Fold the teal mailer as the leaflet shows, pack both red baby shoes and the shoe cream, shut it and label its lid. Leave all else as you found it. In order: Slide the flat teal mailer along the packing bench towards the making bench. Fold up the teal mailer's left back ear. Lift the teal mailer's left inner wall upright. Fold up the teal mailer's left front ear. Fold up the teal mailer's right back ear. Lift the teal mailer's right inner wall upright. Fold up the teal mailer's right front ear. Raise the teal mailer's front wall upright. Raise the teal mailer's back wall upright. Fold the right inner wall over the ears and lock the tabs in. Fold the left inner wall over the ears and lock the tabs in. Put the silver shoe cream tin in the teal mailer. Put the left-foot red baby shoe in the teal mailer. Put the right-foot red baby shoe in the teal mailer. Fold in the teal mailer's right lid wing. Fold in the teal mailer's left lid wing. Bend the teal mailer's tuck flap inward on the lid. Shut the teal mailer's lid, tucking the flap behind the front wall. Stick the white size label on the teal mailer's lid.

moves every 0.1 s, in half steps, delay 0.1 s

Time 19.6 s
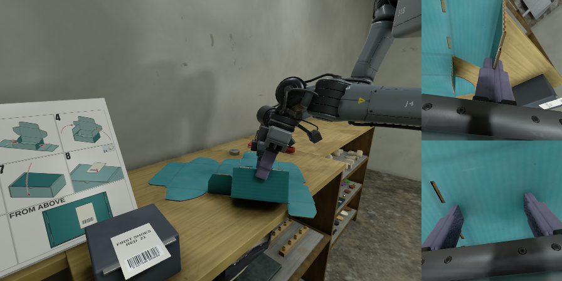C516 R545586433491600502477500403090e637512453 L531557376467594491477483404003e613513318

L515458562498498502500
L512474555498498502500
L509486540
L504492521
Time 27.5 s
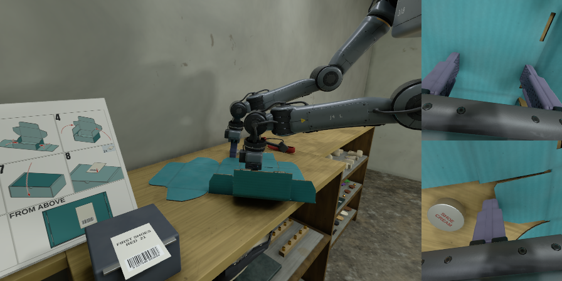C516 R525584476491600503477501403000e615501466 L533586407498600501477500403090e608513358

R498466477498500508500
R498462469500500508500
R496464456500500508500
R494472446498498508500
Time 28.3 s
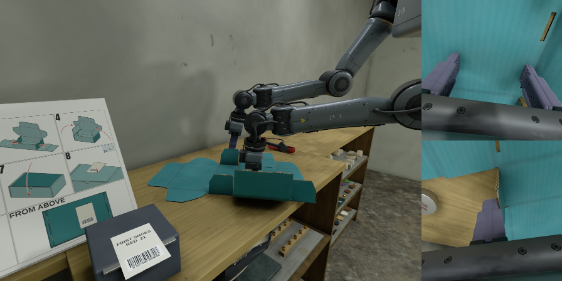C516 R521574457483598504477500403000e620504459 L533586407497600501478500403089e608513358

R491534451497500493500
R493546464498500489500
R496546477498500489500
R501538486497500493500
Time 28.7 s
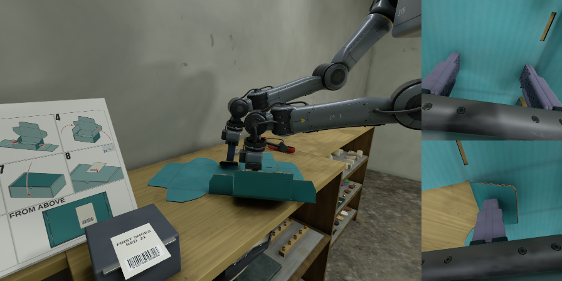C516 R519581449489599503478500403000e612499455 L533586407497600501478500403089e608513358

R503526494499500496500
R504510501
R504482511501500504500
R506456522502500511500
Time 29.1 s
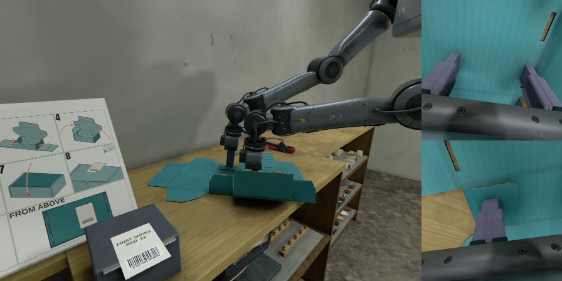C516 R518584448491600502478500403000e606493454 L533586407497600501478500403089e608513358

R513446539502500513500
R519444561504500513540
R544466578501500506540
R578500582494500497540
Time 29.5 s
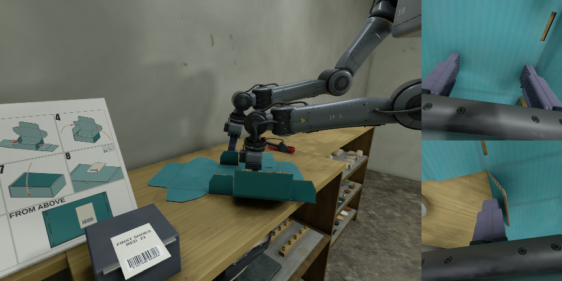C516 R523573461482598503477499403000e623506460 L533586407497600501478500403089e608513358

R600520582491500492540
R605522581492500490540
R604522583492498490540
R603522581490498490540
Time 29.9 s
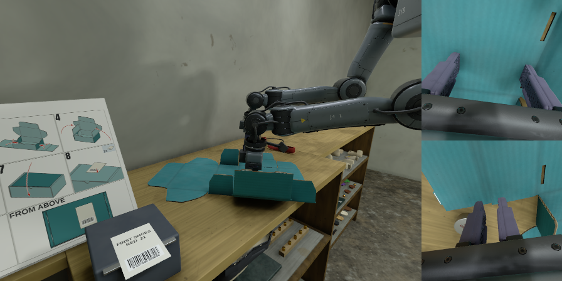C516 R542576476488599497478495403028e636512461 L533586407497600501478500403089e608513358

R584532563494500491500
R548542536497500495500
R520540514498500498500
R506528501
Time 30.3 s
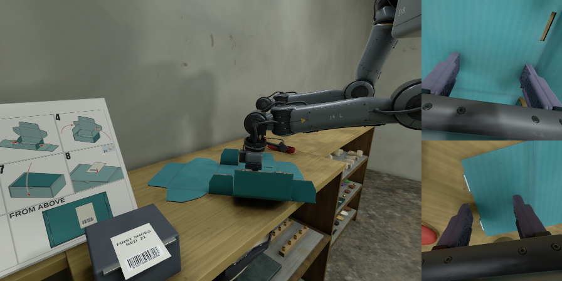C516 R557584488492599492478491403060e645515460 L533586407497600501478500403090e608513358

R500514492
R498506487
R499502485
R499502484
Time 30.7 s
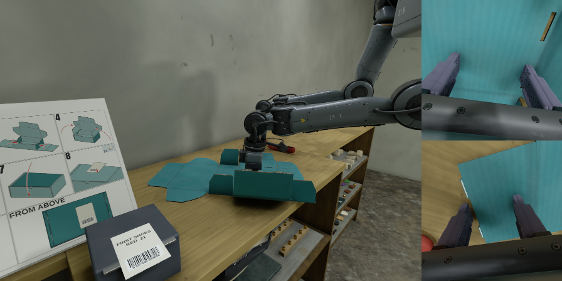C516 R557586486493600493478492403061e644515461 L533586407497600501478500403090e608513358

R500496488
R500484490500500502500
R497462483496500509500
R495440475492502521500
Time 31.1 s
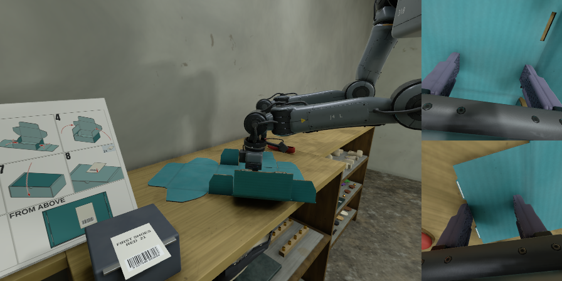C516 R556582485490599493478491403061e646515459 L533586407497600501477500403090e608513358

R494434458495502528500
R492440446499504526500
R496460469499502514500
R507488516496498499500
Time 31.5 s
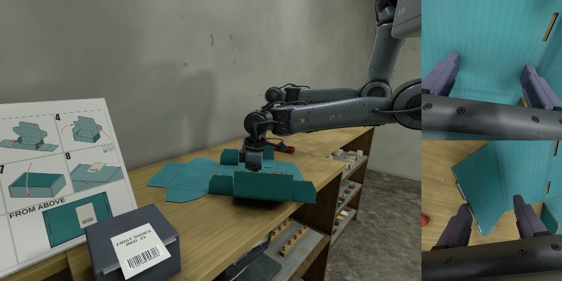C516 R555569478474596493478487403061e654516450 L533586407497600501477500403091e608513358

R513536549497498485500 L509518496502500500500
R511592549499498475500
R509588526500498480500
R503542494
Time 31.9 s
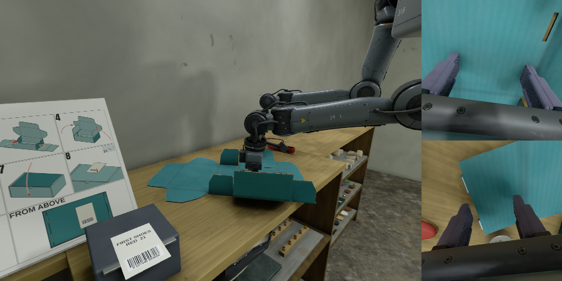C516 R557581487487599492478489403060e648515456 L533586407497600501477500403091e608513358

R497492473499502506500
R496454469499502518460
R494440456500502522460
R490444435500502520460
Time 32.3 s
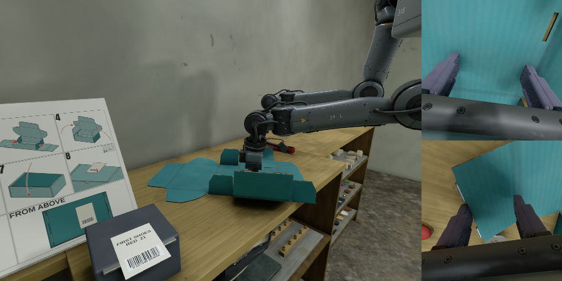C516 R555575482478597493477488403062e652516452 L533586407497600501477500403090e608513358

R489468441510502514500
R491500460522500510500
R496510479532500504460
R500508480533500496468
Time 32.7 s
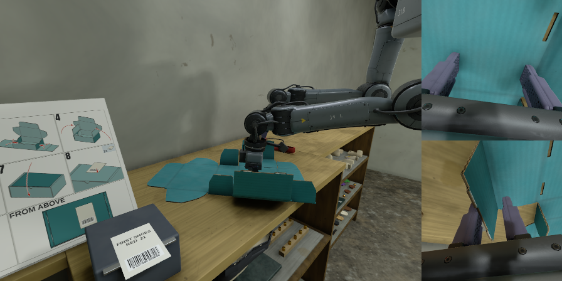C516 R553571474471595506477499403025e659517459 L532586407497600501477500403090e608513358

R503506486523500496500
R505506495511500498500
R507504497
hold
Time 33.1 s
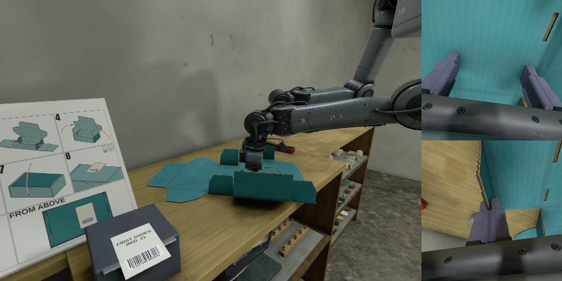C516 R553572471473594520478514404004e657515477 L533586407497600501477500403090e608513358

hold
hold
hold
hold
